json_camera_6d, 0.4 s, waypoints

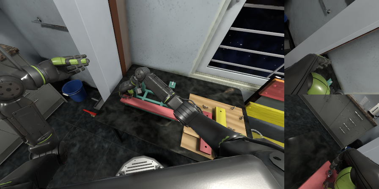R -103 16 711, -1 60 80, -100 -1 0, 19, tips 15 22 124, 16 71 125, 7 43 74, -10 40 66, -21 39 59. L -217 -133 400, 87 -32 38, 49 37 -79, 96, tips 15 12 123, 21 -106 124, 4 -106 125, -13 -107 122, -28 -104 102. Base. Head -8 52. Camera 667, 0 -61 -79
{"right": {"position": [-0.103, 0.016, 0.711], "rotation": [-0.012, 0.797, -0.604, -1.000, -0.013, 0.003], "gripper": 0.019, "thumb": [0.015, 0.022, 0.124], "index": [0.016, 0.071, 0.125], "middle": [0.007, 0.043, 0.074], "ring": [-0.010, 0.040, 0.066], "little": [-0.021, 0.039, 0.059]}, "left": {"position": [-0.217, -0.133, 0.400], "rotation": [-0.110, -0.873, -0.475, 0.485, 0.370, -0.792], "gripper": 0.096, "thumb": [0.015, 0.012, 0.123], "index": [0.021, -0.106, 0.124], "middle": [0.004, -0.106, 0.125], "ring": [-0.013, -0.107, 0.122], "little": [-0.028, -0.104, 0.102]}, "base": [0.000, 0.000, 0.000], "head": [-0.141, 0.908]}

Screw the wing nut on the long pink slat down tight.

{"right": {"position": [-0.103, 0.015, 0.712], "rotation": [-0.017, 0.797, -0.603, -1.000, -0.014, 0.010], "gripper": 0.002, "thumb": [0.015, 0.035, 0.124], "index": [0.015, 0.058, 0.126], "middle": [0.007, 0.043, 0.074], "ring": [-0.010, 0.040, 0.066], "little": [-0.021, 0.039, 0.059]}, "left": {"position": [-0.217, -0.134, 0.400], "rotation": [-0.109, -0.873, -0.475, 0.485, 0.371, -0.792], "gripper": 0.096, "thumb": [0.015, 0.012, 0.123], "index": [0.021, -0.106, 0.124], "middle": [0.004, -0.106, 0.125], "ring": [-0.013, -0.107, 0.122], "little": [-0.028, -0.104, 0.102]}, "base": [0.000, 0.000, 0.000], "head": [-0.141, 0.907]}
